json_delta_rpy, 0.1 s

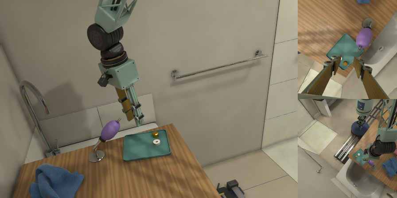R 811 486 148, 3 -11 -99, 91 42 -2, 50. Base. Camera 46 563 638, 86 -16 -48, -26 -96 -14

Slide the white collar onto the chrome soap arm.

{"arm": {"position": {"x": -4.1, "y": -15.0, "z": -15.3}, "rotation": {"roll": 1.2, "pitch": 0.4, "yaw": 2.8}, "grip": 0.26}}
